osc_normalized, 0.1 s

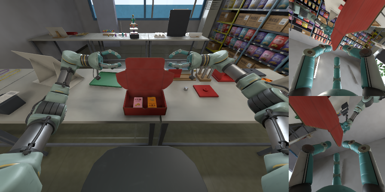R 637 -151 283, 14 98 -11, -50 17 85, 35, tips 0 -26 146, 22 13 147, -23 13 146. L 637 146 283, 13 -99 -11, 50 16 -85, 35, tips 0 26 147, 22 -13 146, -22 -13 146. Base. Head 0 42. Camera 110 0 510, 73 0 -68, 0 -100 0

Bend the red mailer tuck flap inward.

[0.016, 0.053, -0.001, 0.014, 0.001, 0.000, 0.50, 0.000, 0.000, 0.000, 0.000, 0.000, 0.000, 0.000, 0.000, 0.000, 0.023, -0.050, -0.003, 0.000, 0.000, 0.000, 0.50, 0.000, 0.000, 0.000, 0.000, 0.000, 0.000, 0.000, 0.000, 0.000, 0.000, 0.000, 0.000, 0.000, 0.000]
